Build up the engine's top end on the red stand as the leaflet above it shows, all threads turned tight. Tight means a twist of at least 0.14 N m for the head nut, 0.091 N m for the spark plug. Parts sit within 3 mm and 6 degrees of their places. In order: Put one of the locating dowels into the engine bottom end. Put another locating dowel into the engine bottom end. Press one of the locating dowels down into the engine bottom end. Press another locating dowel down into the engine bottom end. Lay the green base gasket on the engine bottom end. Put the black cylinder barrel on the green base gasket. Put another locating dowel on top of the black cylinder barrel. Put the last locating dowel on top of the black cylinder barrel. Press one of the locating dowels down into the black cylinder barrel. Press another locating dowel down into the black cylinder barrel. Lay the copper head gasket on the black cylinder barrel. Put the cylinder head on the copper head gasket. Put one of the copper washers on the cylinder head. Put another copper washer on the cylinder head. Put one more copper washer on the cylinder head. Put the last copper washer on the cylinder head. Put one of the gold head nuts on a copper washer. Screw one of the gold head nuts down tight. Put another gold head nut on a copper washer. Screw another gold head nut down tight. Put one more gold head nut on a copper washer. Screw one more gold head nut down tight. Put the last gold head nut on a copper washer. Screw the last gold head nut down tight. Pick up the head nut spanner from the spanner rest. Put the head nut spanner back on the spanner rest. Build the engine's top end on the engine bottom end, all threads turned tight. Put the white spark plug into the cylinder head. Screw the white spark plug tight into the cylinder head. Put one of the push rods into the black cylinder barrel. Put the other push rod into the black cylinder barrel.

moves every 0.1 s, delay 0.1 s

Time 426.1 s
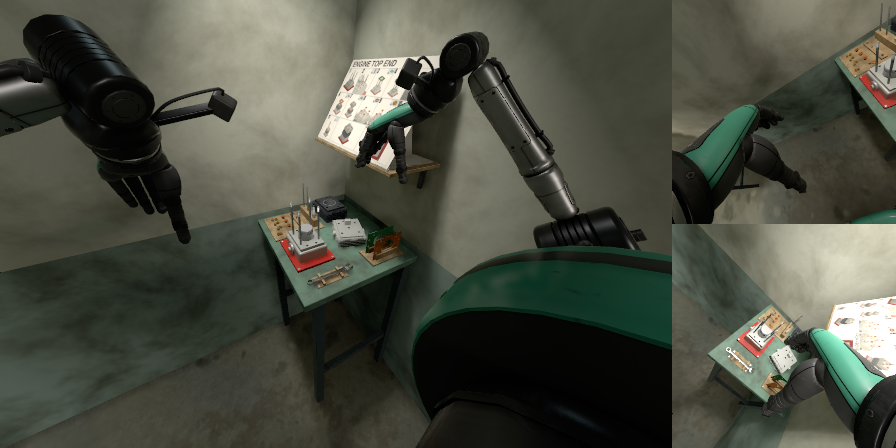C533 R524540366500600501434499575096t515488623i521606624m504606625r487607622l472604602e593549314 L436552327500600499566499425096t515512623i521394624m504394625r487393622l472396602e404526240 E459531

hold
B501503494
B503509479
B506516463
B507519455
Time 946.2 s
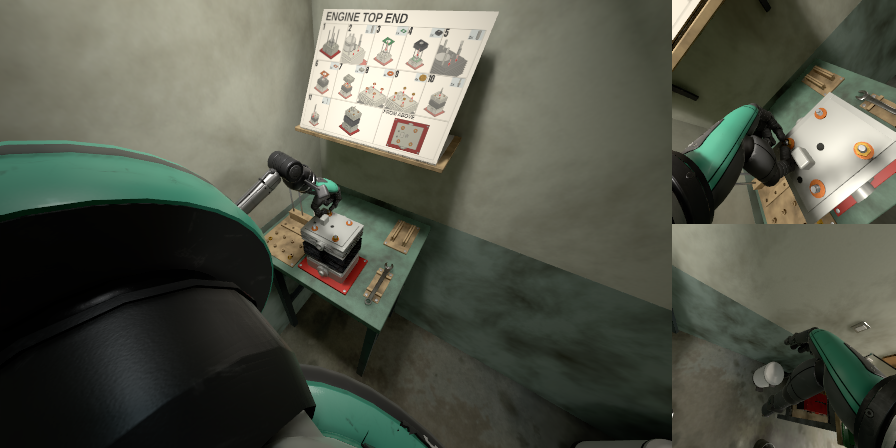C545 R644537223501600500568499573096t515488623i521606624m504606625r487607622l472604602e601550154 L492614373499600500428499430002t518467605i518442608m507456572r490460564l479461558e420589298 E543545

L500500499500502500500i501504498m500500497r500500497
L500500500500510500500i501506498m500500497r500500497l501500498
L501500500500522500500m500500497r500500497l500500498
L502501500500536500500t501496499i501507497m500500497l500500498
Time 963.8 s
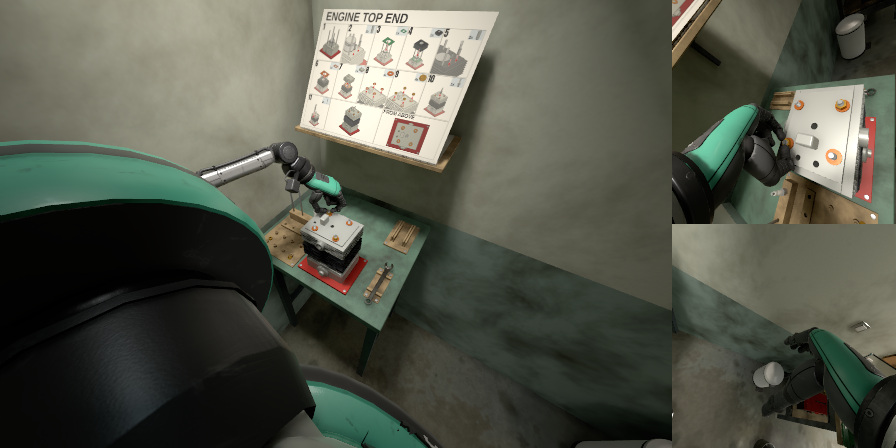C545 R644537223501600500568499573096t515488623i521606624m504606625r487607622l472604602e601550154 L493615373499600500401499488001t518466605i519442608m506456569r490460561l479460555e410562314 E543545

L501501499500535500500t500495498m500500497l500500498
L502501499500542500500m500500497r500499497l500500498
L502501499500545500500
L502501499500545500500i501507497m500499498l500499498
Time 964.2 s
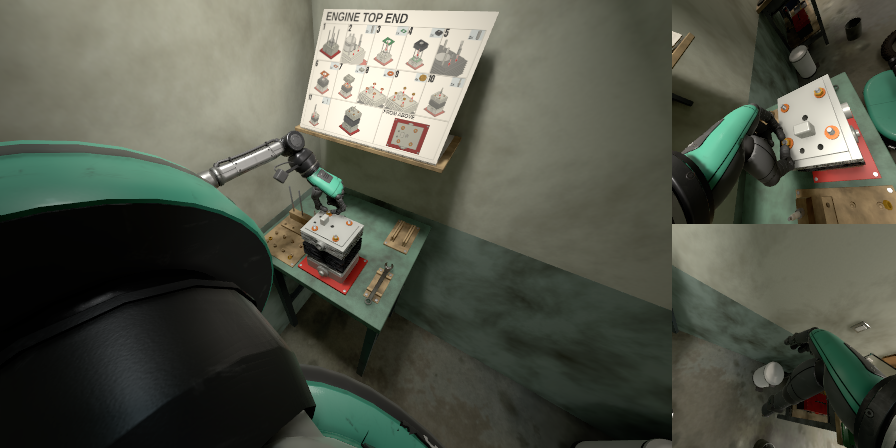C545 R644537223501600500568499573096t515488623i521606624m504606625r487607622l472604602e601550154 L493615373499600500407499537001t518466606i519442608m506456565r490460558l479460553e418564321 E543545

L501501498500545500500m500499498r500499499
L501501498500540500500
L501501499500532501500
L500501499500520501500r499499499l500499500
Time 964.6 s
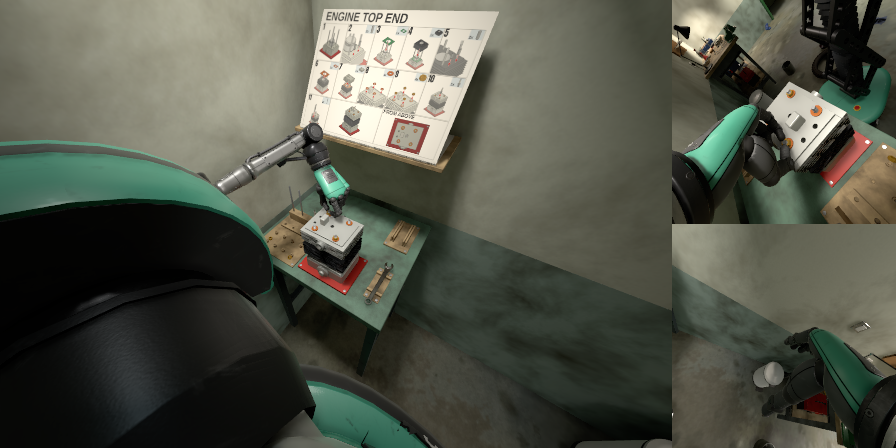C545 R644537223501600500568499573096t515488623i521606624m504606625r487607622l472604602e601550154 L494614372500600500444500583002t518466606i518442608m506455563r490459557l478459551e433567329 E543545

L500501500500509500500
hold
hold
hold
hold
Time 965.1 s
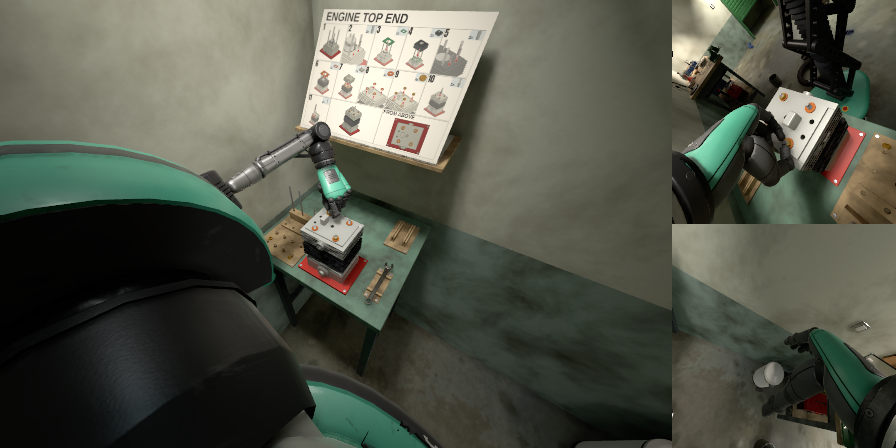C545 R644537223501600500568499573096t515488623i521606624m504606625r487607622l472604602e601550154 L494614373500600500455500589002t518466606i518442608m506455563r490458556l478458551e438567331 E543545

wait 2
Lt500498499i501503498
Lt501500500i500501500
Lt500501500i500499500
Lt500502500i500498500
Lt500503501i500497500
Lt500504500
Lt499504500i499495500m500501504r500500503l501502502
Lt499502500m500501507r500501504l500501502
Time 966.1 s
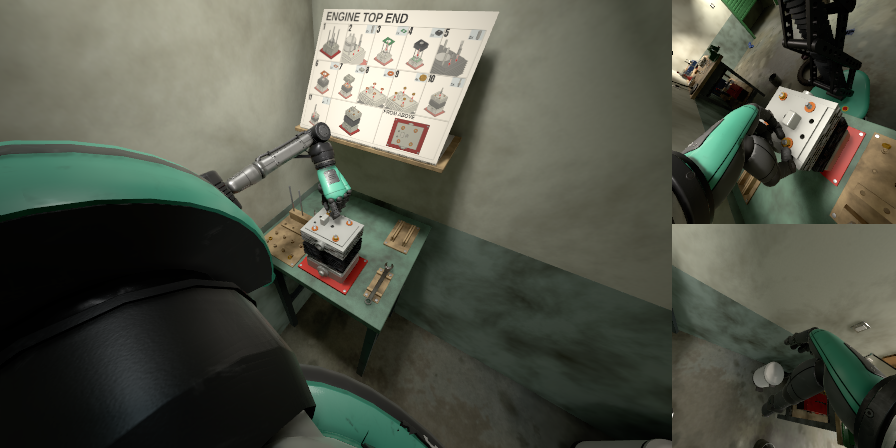C545 R644537223501600500568499573096t515488623i521606624m504606625r487607622l472604602e601550154 L494615372500600500455500589008t518470606i518439608m506455563r490458556l478458551e438567331 E543545

Lm500501507r501503504l500502505
Lm500500506r500501505l500501504
Lm500500504r500500504
Lm500500503r500499503l501500502
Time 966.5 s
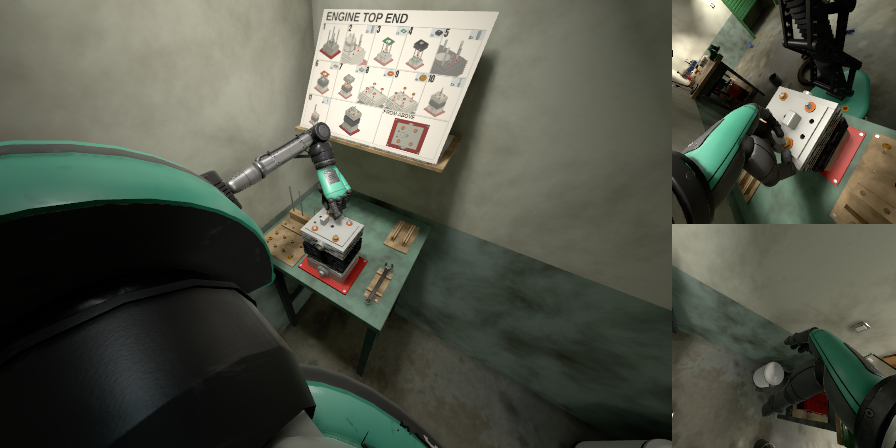C545 R644537223501600500568499573096t515488623i521606624m504606625r487607622l472604602e601550154 L494615372500600500454500589010t517471606i517435608m506457572r490460562l478460556e438567331 E543545

Lr500500502
Lr500500502l500500502
Ll500500502
L500499500500496500500
L499499500500489500500
L499500500500480500500
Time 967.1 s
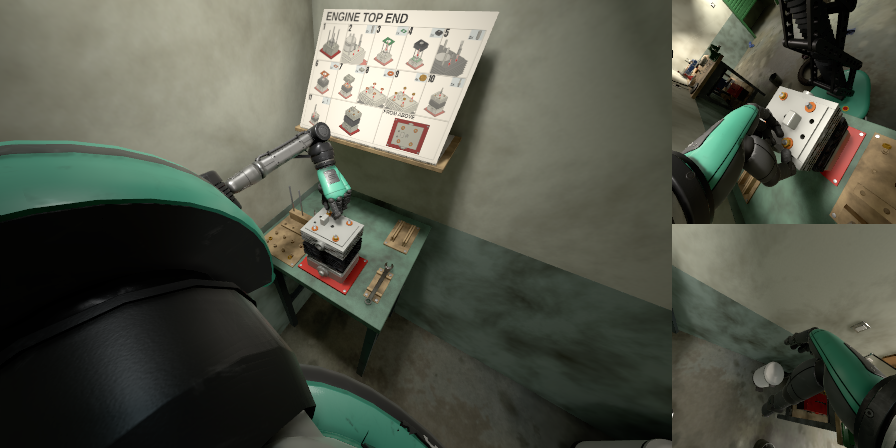C545 R644537223501600500568499573096t515488623i521606624m504606625r487607622l472604602e601550154 L494615372500600500453500588010t517471606i517435608m506457574r490459566l478461559e438567330 E543545

L499500501500471500500
L499500501500466500500
L498500501500464500500
L499499501500467500500
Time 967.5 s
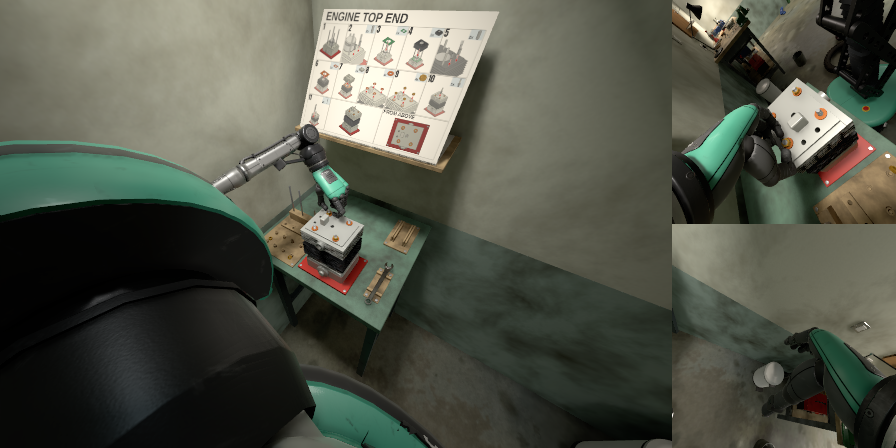C545 R644537223501600500568499573096t515488623i521606624m504606625r487607622l472604602e601550154 L494615373499600500424499565010t517471606i517435608m506457574r490459566l478461559e429567326 E543545

L499499501500474499500
L500499500500483499500
L500500500
hold
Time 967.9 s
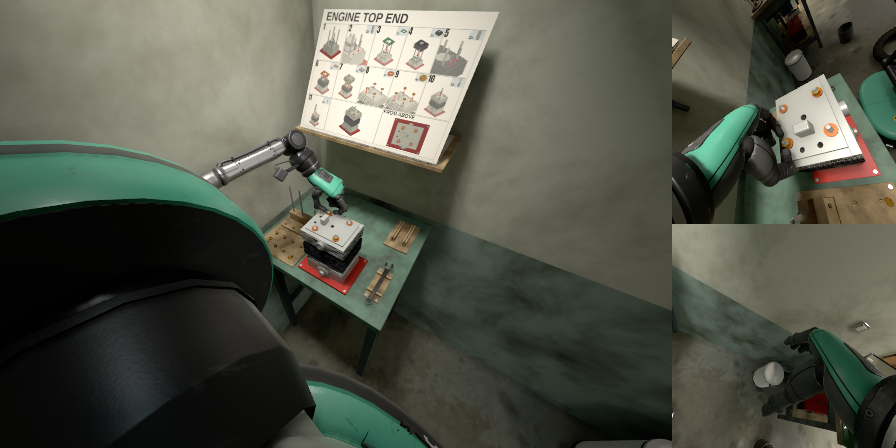C545 R644537223501600500568499573096t515488623i521606624m504606625r487607622l472604602e601550154 L494615373499600499405500533010t517471606i517435608m506457574r490459566l478461559e419564322 E543545

hold
hold
Le501504499
Le505515495
Le511525492
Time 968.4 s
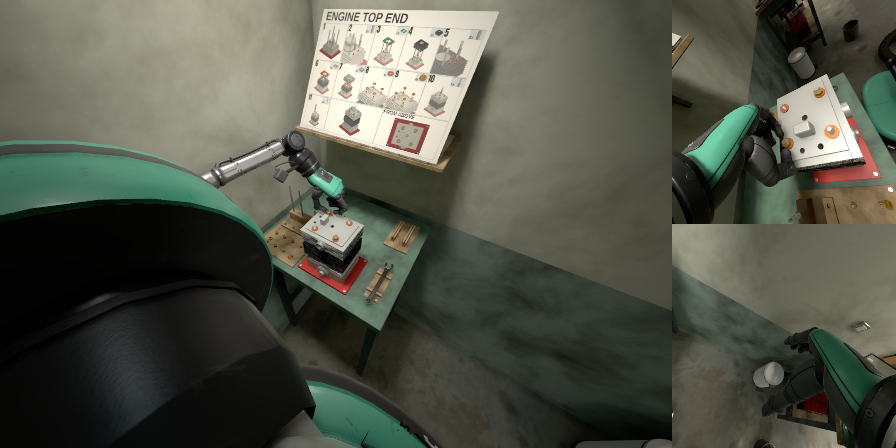C545 R644537223501600500568499573096t515488623i521606624m504606625r487607622l472604602e601550154 L493615373499600500405500531010t517471606i517435608m506457574r490459566l478461559e418564321 E543545

Le515529491
L500500500e517528491
Le517526492
hold
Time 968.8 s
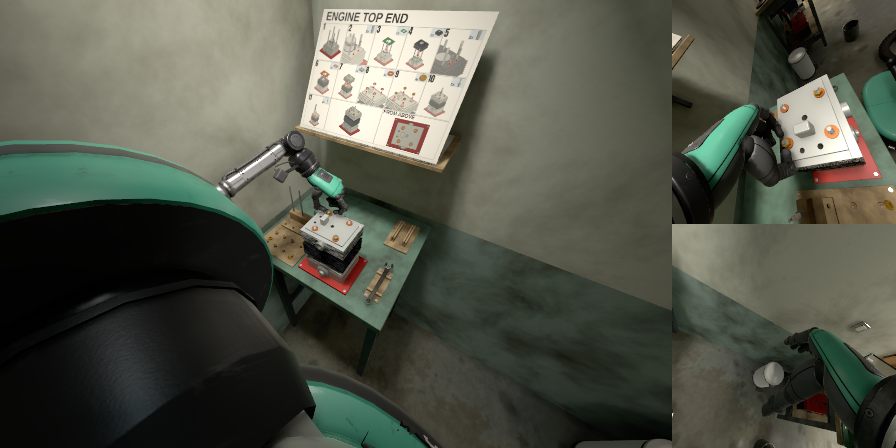C545 R644537223501600500568499573096t515488623i521606624m504606625r487607622l472604602e601550154 L493615373500600500405500531010t517471606i517435608m506457574r490459566l478461559e424575318 E543545

hold
hold
hold
L500500500500498500500
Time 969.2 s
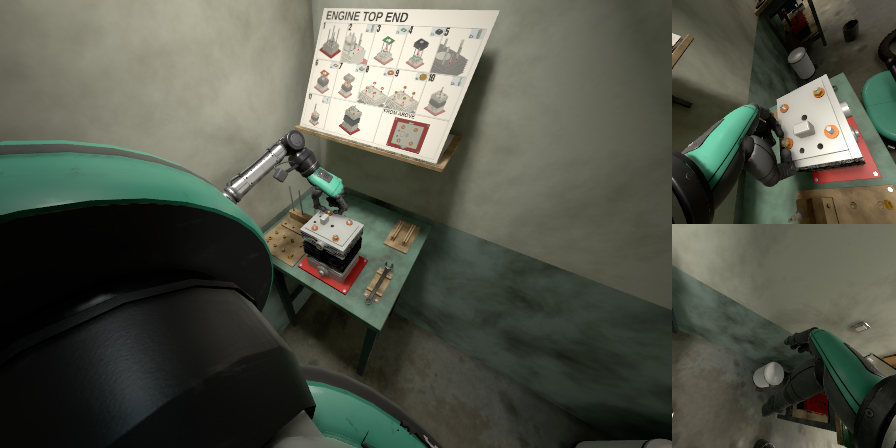C545 R644536223501600500568499573096t515488623i521606624m504606625r487607622l472604602e601550154 L493614373499600500405500531010t517471606i517435608m506457574r490459566l478461560e426578317 E543545

L499500500500490500500
L499500500500479500500e492509485
L498500500500466501500
L498500500500455501500
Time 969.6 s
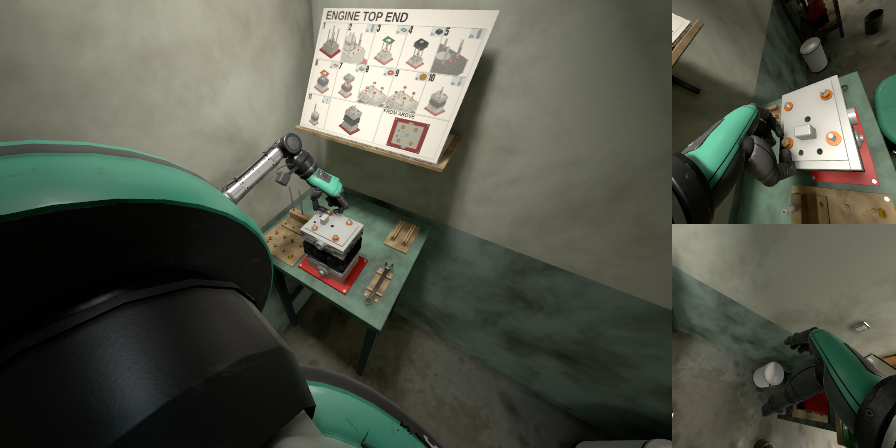C545 R644536223501600500568499573096t515488623i521606624m504606625r487607622l472604602e601550154 L493615373499600499401499512010t517471606i517435608m506457574r490459566l478461560e424580314 E543545

L498500499500450500500e489517466
L498499499501451499500
L498499499501459500500
L499499499500470500500t500497500i500503500
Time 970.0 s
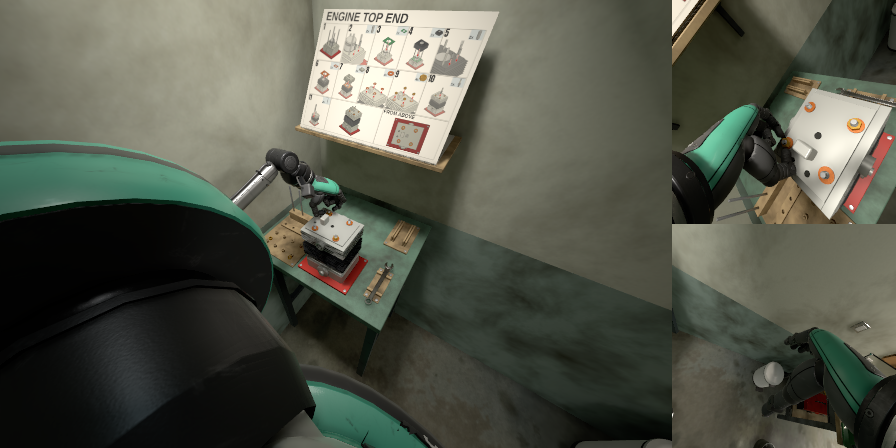C545 R644537223501600500568499573096t515488623i521606624m504606625r487607622l472604602e601550154 L492615373499600500415499447010t517471606i517435608m506457574r490459566l478461560e420587301 E543545

L500500500500483500500t500495500i501505500
Li501505500
Li501505500
Lt500498500i500505500
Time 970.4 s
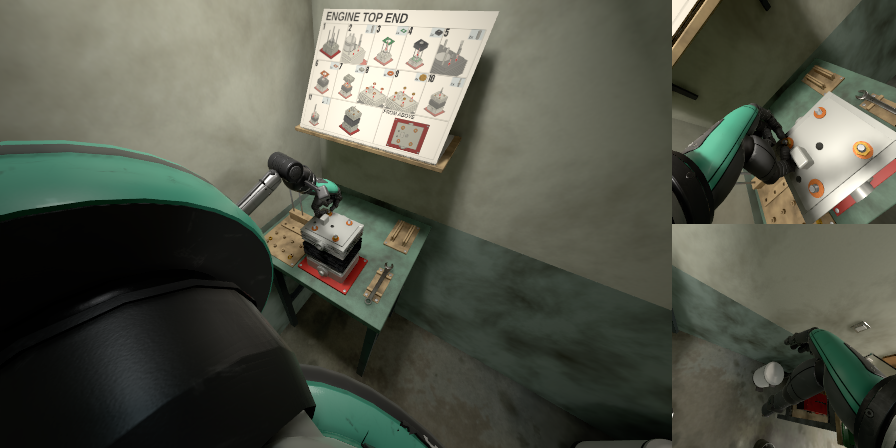C545 R644537223501600500568499573096t515488623i521606624m504606625r487607622l472604602e601550154 L492615373499600500429499430003t517467606i518440608m506457574r490459566l478461560e421589297 E543545

Lt500503500i500501500
Lt500501499i500502498
Lt501498498i501504497m500500497r500500497l501500498
L500500499500502500500t501495498i501505497
L500500499500510500500i501505497m500500497r500500497l501500497
L501500500500522500500t500495498i501507497m500500497r500500497
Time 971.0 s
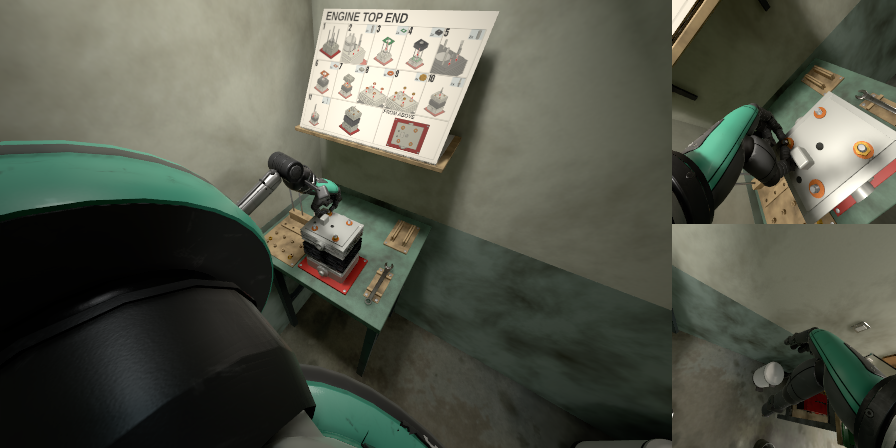C545 R644537223501600500568499573096t515488623i521606624m504606625r487607622l472604602e601550154 L492615373499600500428499431002t518466605i518442608m506457572r490459564l479461558e421589297 E543545

L502500500500536500500m500500497l500500498
L502500500500546500500m500500497r500500497l500500498e502483527
L502500500499551500500m500500497l500500498
L502500499499553500500m500500497r500499497l500499498
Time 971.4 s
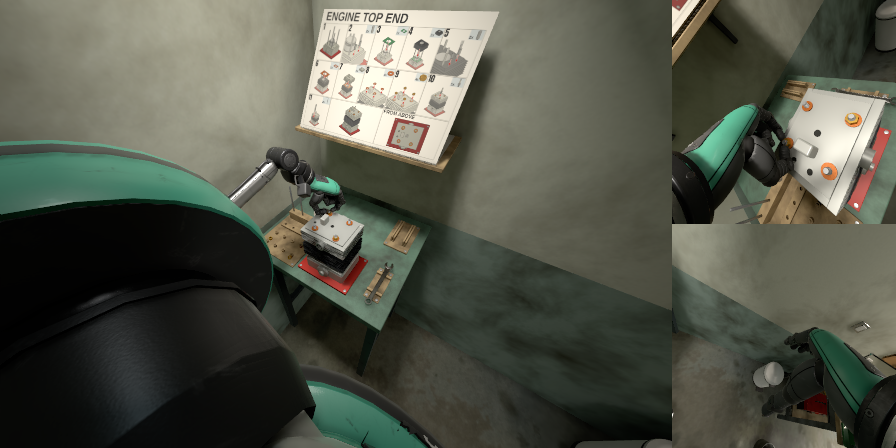C545 R644537223501600500568499573096t515488623i521606624m504606625r487607622l472604602e601550154 L493615373498600500405499469001t517466606i518442608m507457568r490460561l479460555e420584305 E543545

L502500499500553500500m500500497l500499498
L502500499500553499500
L502500498500553499500m500499498r500499498l500499498
L502500498500552499500e533484529
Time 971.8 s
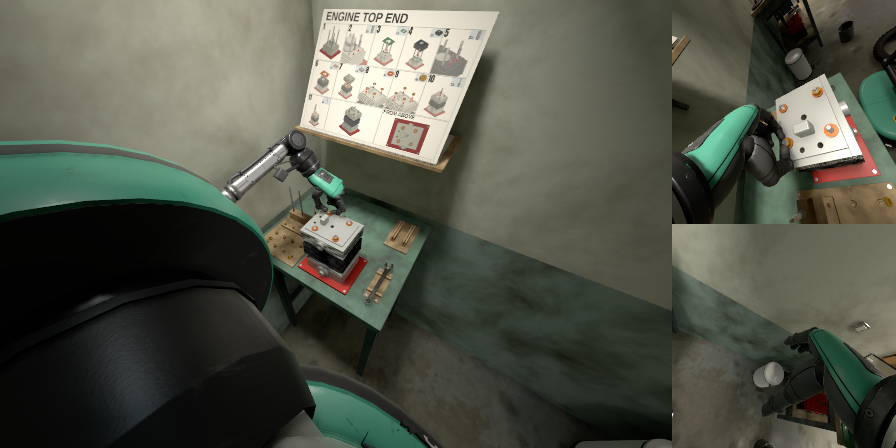C545 R644537223501600500568499573096t515488623i521606624m504606625r487607622l472604602e601550154 L493615373499600499409499542001t517466606i518442608m507457564r490459558l478459553e428576319 E543545

L502500498500543500500e524481524
L501500499500531500500m500499499r499499499e516482518
L500500499501517500500
Lt501497499i501506497
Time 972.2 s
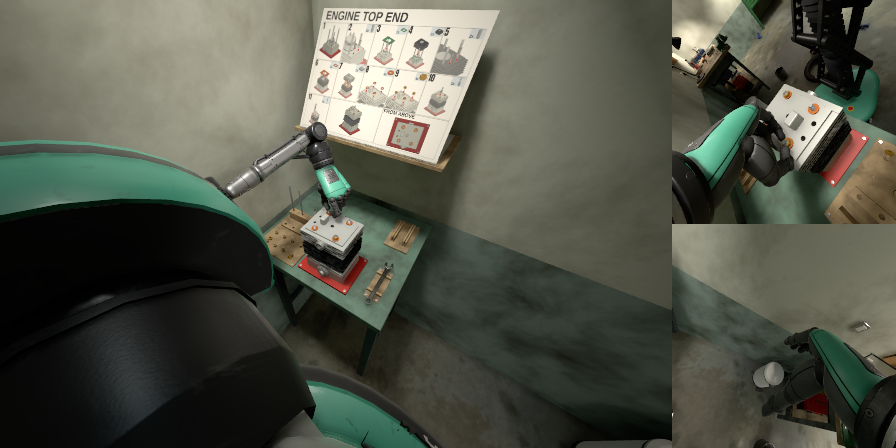C545 R644537223501600500568499573096t515488623i521606624m504606625r487607622l472604602e601550154 L494614372499600499450500587002t517466606i518442608m507455563r490458556l478459551e438569329 E543545

Lt501499499i501504498m500500501
Lm500501502r500500501l501500501
Lm500501503r500500502
Ll501501502
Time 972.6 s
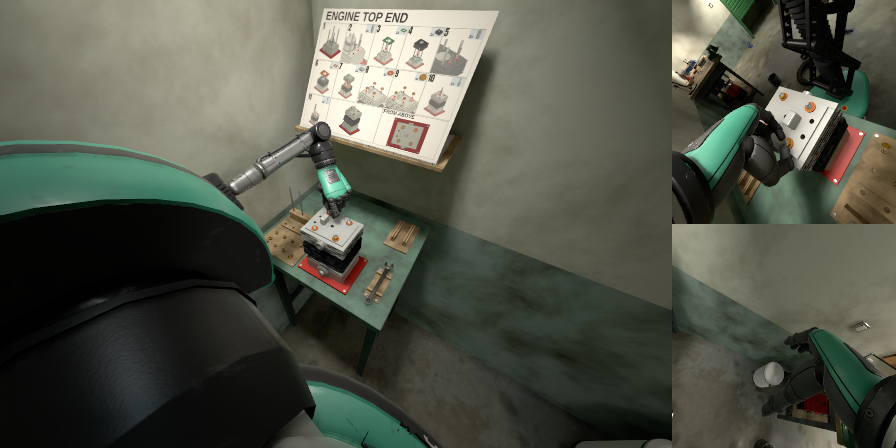C545 R644537223501600500568499573096t515488623i521606624m504606625r487607622l472604602e601550154 L494614372499600500455500589002t518466606i518442608m507455563r490457556l478458551e439568330 E543545

Lt500498499
Lt500499500
Lm500500501r500501501
hold
Li500503499
Lt500499500i500501500r500499500
Lt500501500i500499500m500500499r500499499
Lt500502500i500498500
Lt500502500i500498500
Lt500503500i500498499
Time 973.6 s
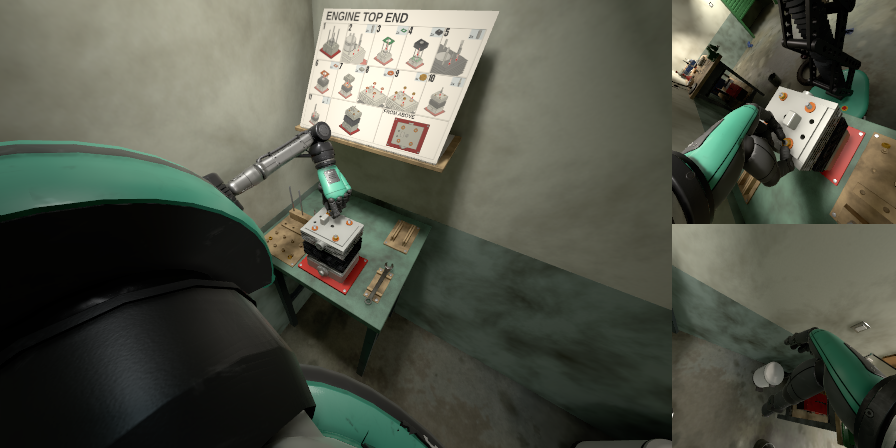C545 R644537223501600500568499573096t515488623i521606624m504606625r487607622l472604602e601550154 L494614372499600500455500589004t517467606i518441608m507456565r490458558l479460553e439568330 E543545

Lt500504500i500496500
Lt500502500i499495500m500500504r500500502l500500502
Li499497500m500500506
Lm500500506r500503504
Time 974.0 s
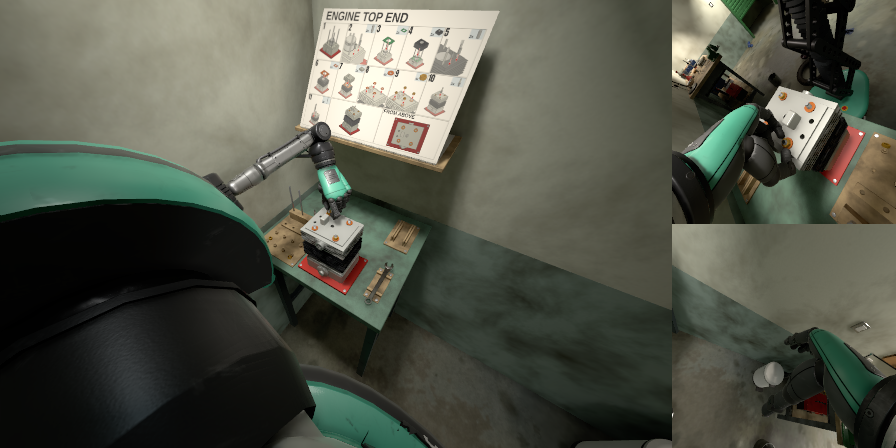C545 R644537223501600500568499573096t515488623i521606624m504606625r487607622l472604602e601550154 L494615372499600500455500589010t517471606i518437608m507456566r490458559l479460554e439568330 E543545

L500499500500498500500m500500505r500502504l500500502
L499500500500491500500r500501505e489493500
L499500501500481500500l500500502
L498500501500469500500l500500502e470491492
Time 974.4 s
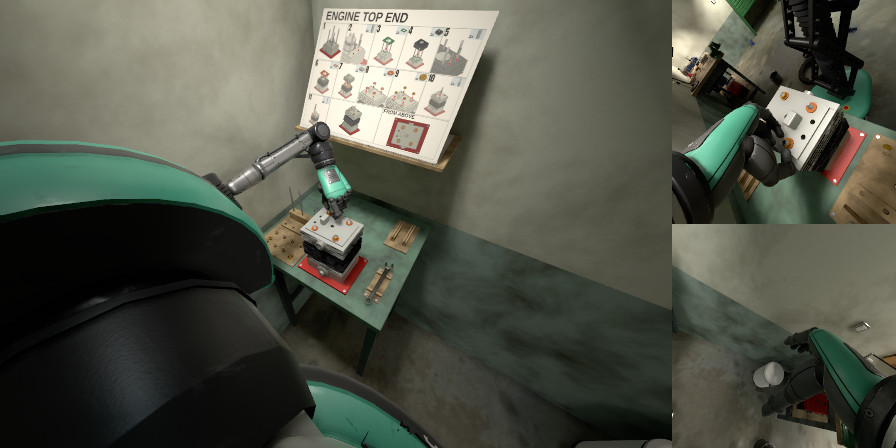C545 R644537223501600500568499573096t515488623i521606624m504606625r487607622l472604602e601550154 L494615372499600500451500587010t517471606i517435608m507456573r490460564l478460556e437568330 E543545

L498500501500460499500
L497499501500456499500e459492481
L498499501500454499500l500501501
L498500501500454500500
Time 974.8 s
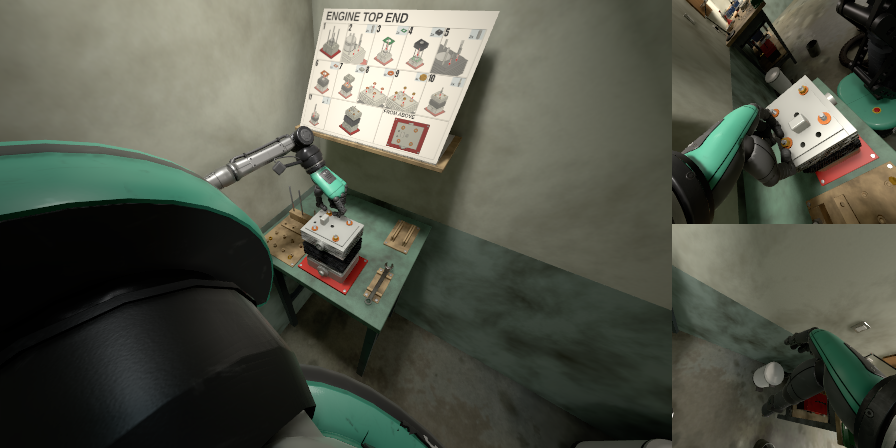C545 R644537223501600500568499573096t515488623i521606624m504606625r487607622l472604602e601550154 L494615373499600500414499552010t517471606i517435608m507456574r490460566l478460558e423564325 E543545

L498499501500456500500l501501501
L499499500500464499500
L500500500500473499500t500497500i500503500
L499501500500485500500t500495500i501505500
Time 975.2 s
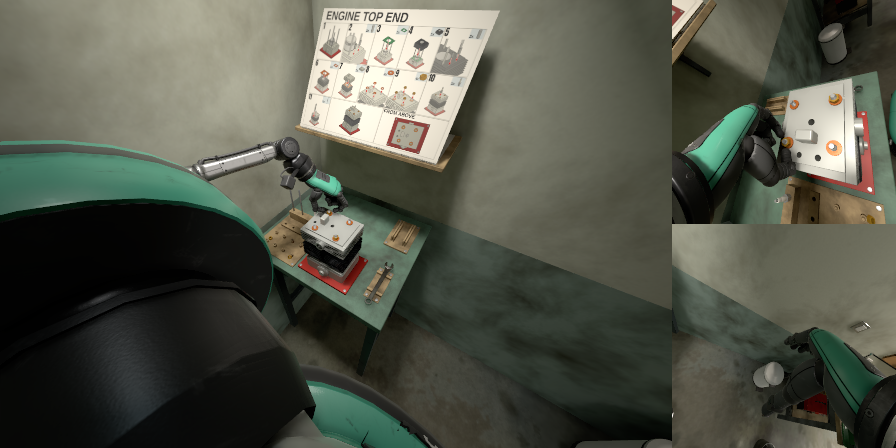C545 R644536223501600500568499573096t515488623i521606624m504606625r487607622l472604602e601550154 L493614373499600499400499494010t517471606i517435608m507456574r490460566l479461559e410556318 E543545

Li501505500
L500500500i500505500
Li500505500
Lt500502500i500501499
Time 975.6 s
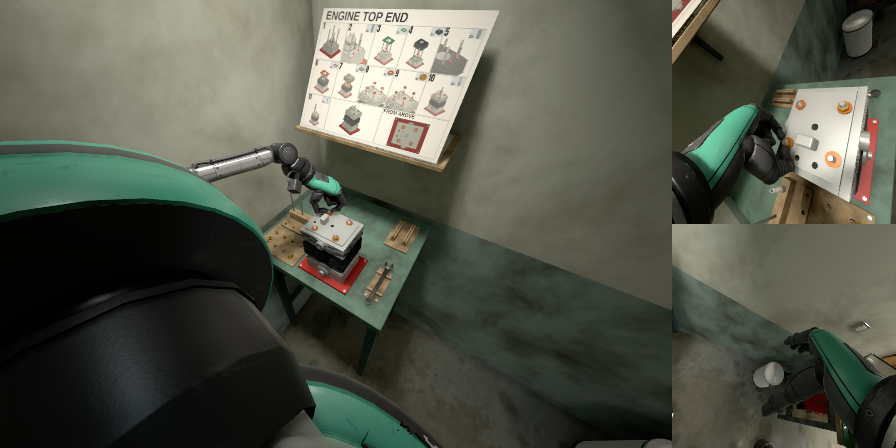C545 R644536223501600500568499573096t515488623i521606624m504606625r487607622l472604602e601550154 L493615373499600499402499481003t517466606i518441608m507456574r490460566l479461559e408556315 E543545

Lt501499499i501502498m500500499r500500499l500500499
Lt501496498i501504497m500500497r500500497l500500497
L499500500500501500500t501496498i501505497
L500500500500509500500t500496498i501507497m500500497r500500497l501499497
L500500500500519500500t500495498m500500497r500500497
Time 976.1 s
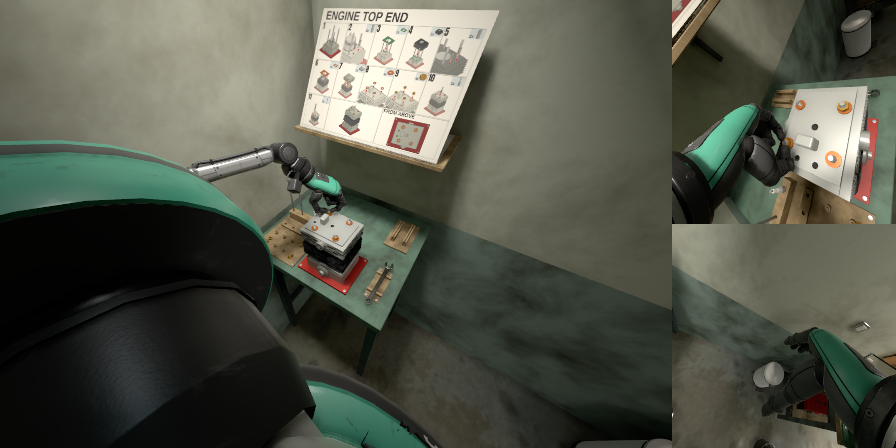C545 R644536223501600500568499573096t515488623i521606624m504606625r487607622l472604602e601550154 L493615373499600499402499483002t518466605i519442607m507456571r490460563l479461557e408556316 E543545

L501501500500530500500m500500497r500500497l501499498e517506514
L501501499500538500500m500500497r500500497l500500498
L501501499500543500500m500500497l500500498
L501501499500545500500m500500497r500499497l500500498
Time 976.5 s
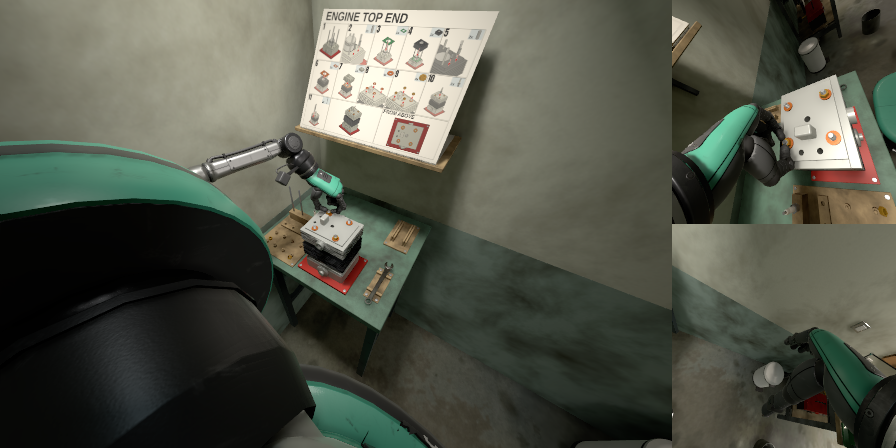C545 R644537223501600500568499573096t515488623i521606624m504606625r487607622l472604602e601550154 L493615373499600500404499527001t518466606i518442608m507456567r490460560l479460554e414559321 E543545

L501501498500546500500
L501501498500545500500m500499497l500499498
L501501499500538500500r499499499
L500501499500528500500
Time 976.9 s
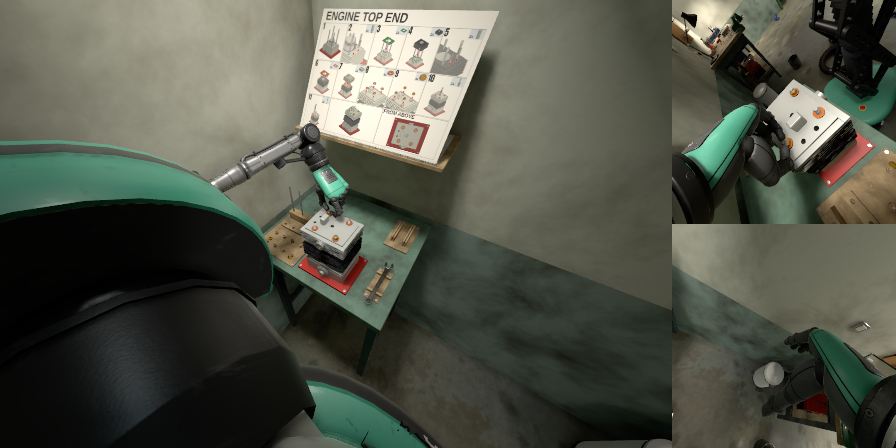C545 R644537223501600500568499573096t515488623i521606624m504606625r487607622l472604602e601550154 L494614373500600500438500579002t518466606i518442608m507455563r490459557l479459551e430566328 E543545

L500501499500516501500
Lr500499499
hold
hold
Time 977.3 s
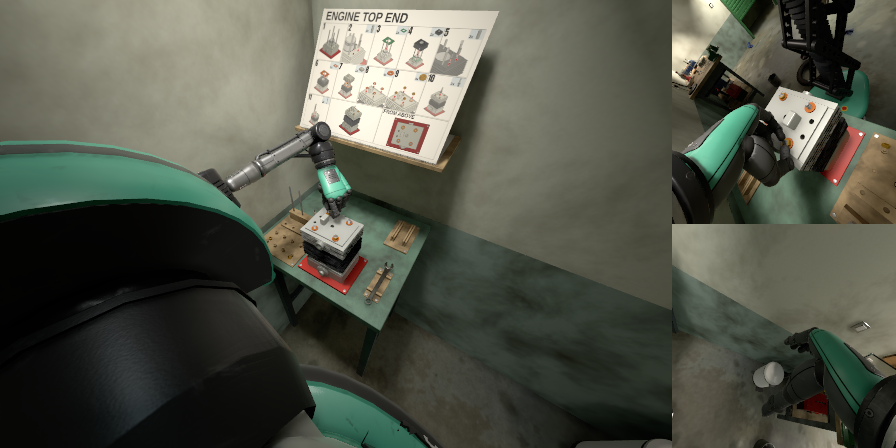C545 R644537223501600500568499573096t515488623i521606624m504606625r487607622l472604602e601550154 L494614372499600500455500589002t518466606i518442608m507455563r490458556l478459551e438566331 E543545

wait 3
Lt500498499i501504498
Lt500499500i500501500
Lt500501500i500499500
Lt500502500i500498500
Lt500503501i500498500
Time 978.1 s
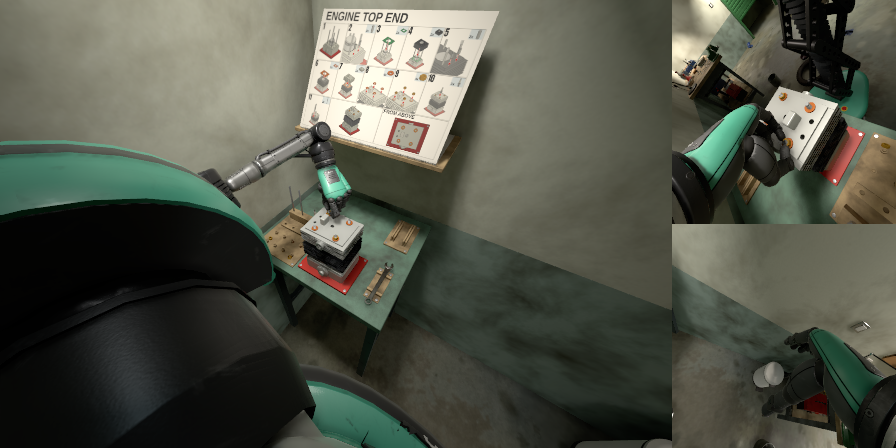C545 R644537223501600500568499573096t515488623i521606624m504606625r487607622l472604602e601550154 L494615372499600500455500589003t518466606i518441608m507455563r490458556l478459551e438566331 E543545

Lt500503500i500497500
Lt500504500i499495499m500501504r500502502l500501502
Lt500502500m500502507r500502506l500502505
Lm500502507l500501504
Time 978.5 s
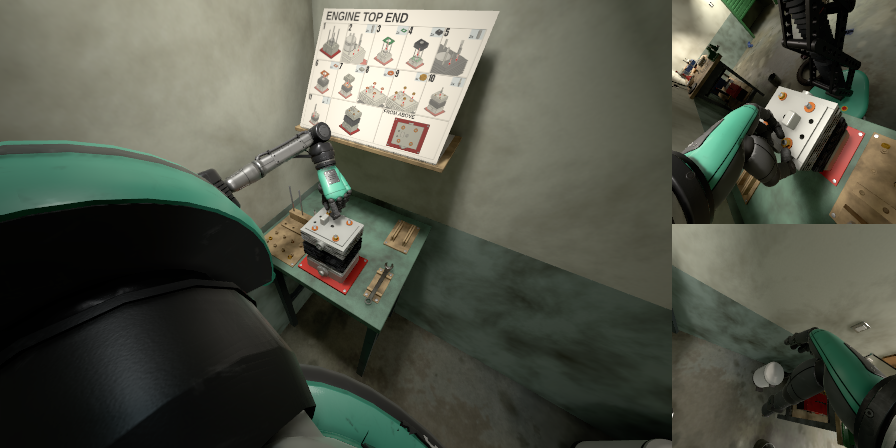C545 R644537223501600500568499573096t515488623i521606624m504606625r487607622l472604602e601550154 L494615372499600500455500589009t518471606i518437608m507456565r490459557l478459552e438566331 E543545

Li500499500m500500506
Lm499499504r500500502l501500502
Lm499499503r500500502
Lm500500502r500500502
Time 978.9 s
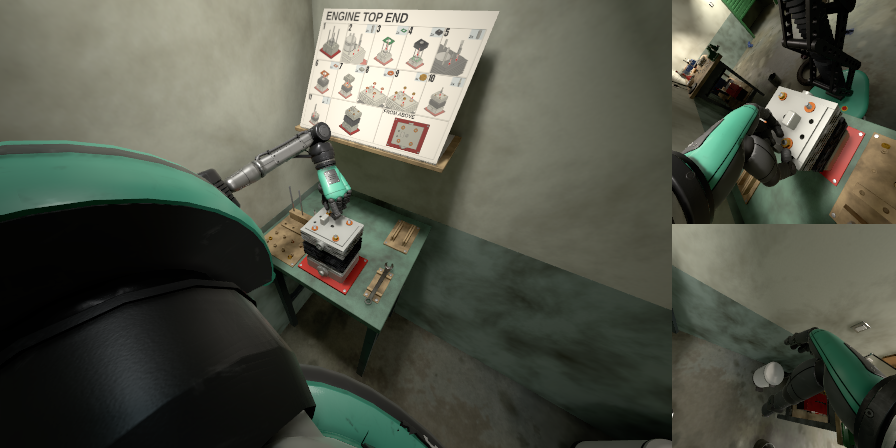C545 R644537223501600500568499573096t515488623i521606624m504606625r487607622l472604602e601550154 L494615372499600500455500589010t518471606i518435607m506457573r490460563l478460556e438566331 E543545

Lr500500502l500500502
Lr500500502
L500499500500497500500r500500502l500500502
L500499501500490500500
L499500501500481500500
L498500501500472499500
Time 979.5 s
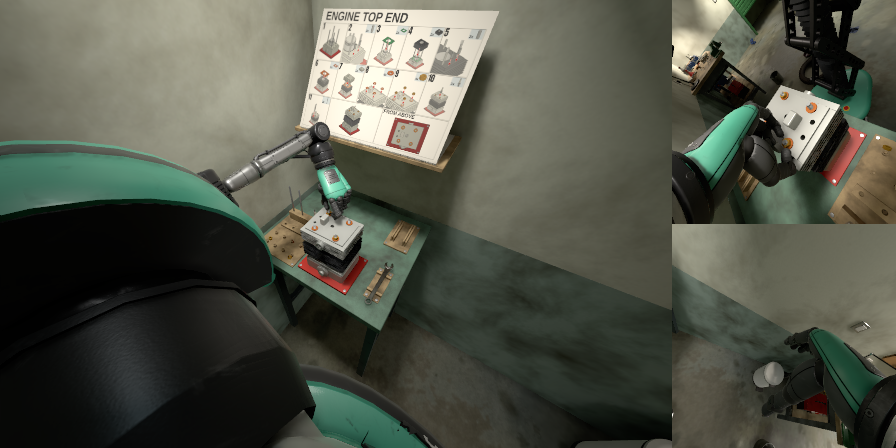C545 R644537223501600500568499573096t515488623i521606624m504606625r487607622l472604602e601550154 L494615372499600500450500586010t518471606i518435607m506457574r490460566l478461559e436566330 E543545

L498500501500466499500
L498499501500463500500
L499499501500466500500
L499499501500473500500e474485489
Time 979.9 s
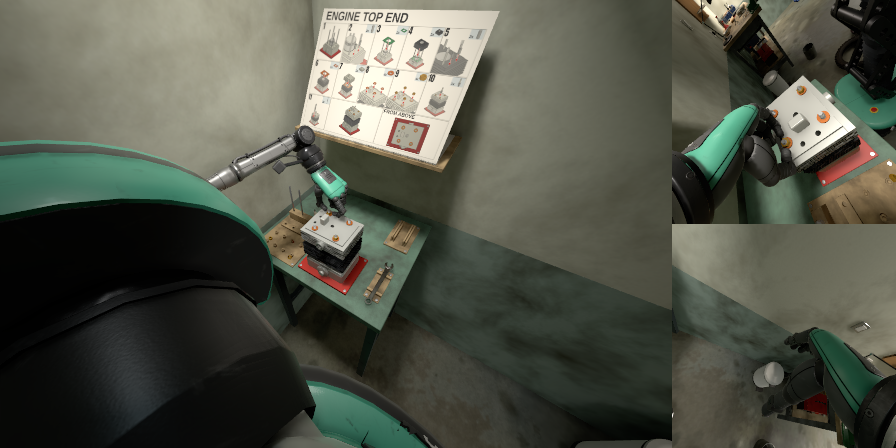C545 R644537223501600500568499573096t515488623i521606624m504606625r487607622l472604602e601550154 L494615373499600500417499556010t518471606i518435607m506457574r490460566l478461559e425565325 E543545

L500500500500482499500
L500500500
hold
L500500500500500500500
